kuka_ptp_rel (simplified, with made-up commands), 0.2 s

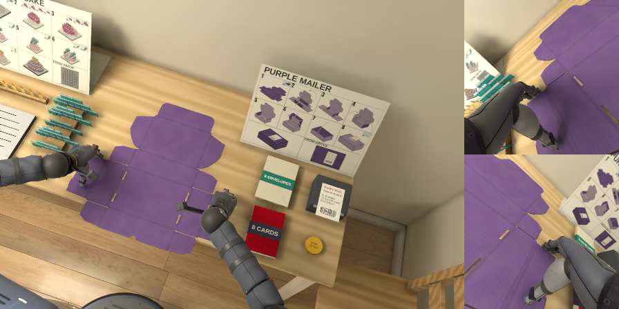R joints 40 44 -67 99 26 -62 59, 532 -205 19, -8 0 -100, 100 0 -8, 96, tips 15 -12 123, 21 106 124, 4 108 125, -13 107 122, -28 104 102. L joints 51 50 -82 99 31 -55 65, 533 232 18, -8 0 -100, -100 0 8, 96, tips 15 12 123, 21 -106 124, 4 -109 125, -13 -107 122, -28 -104 102. Torso joints 784. Base. Camera 130 -278 1265, 44 6 -89, 31 -95 9

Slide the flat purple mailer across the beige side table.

R: PTP_REL {A1 -2.33, A2 2.26, A3 0.07, A4 4.88, A5 -2.07, A6 -1.30, A7 2.53}
R: SET_middle({middle_x 0.0, middle_y -1.0, middle_z -0.2})
L: PTP_REL {A1 -2.03, A2 2.56, A3 0.19, A4 5.24, A5 -2.72, A6 -1.58, A7 2.79}
L: SET_middle({middle_x 0.0, middle_y 1.2, middle_z 0.5})
